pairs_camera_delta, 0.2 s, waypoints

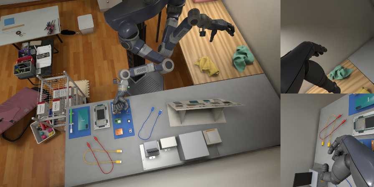R -102 118 966, 47 87 -16, -80 49 34, 16, tips 17 25 106, 17 69 107, 6 44 75, -10 40 66, -21 39 60. L 496 -343 954, 51 38 77, -86 17 48, 96, tips 15 12 123, 21 -106 124, 4 -106 125, -13 -107 122, -28 -104 102. Base. Camera 1157, -1 -41 -91

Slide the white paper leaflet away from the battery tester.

R: position x=-1 y=-1 z=+0 rotation rx=-0.1 ry=+0.1 rz=+0.1 grip=+1 thumb thumb_x=+0 thumb_y=+0 thumb_z=+0 index index_x=+0 index_y=+0 index_z=+0 middle middle_x=+0 middle_y=+0 middle_z=+0 ring ring_x=+0 ring_y=+0 ring_z=+0 little little_x=+0 little_y=+0 little_z=+0 | L: position x=-1 y=-1 z=+0 rotation rx=-0.1 ry=+0.1 rz=+0.0 | base forward=+43 left=+3 turn_left=+6.1
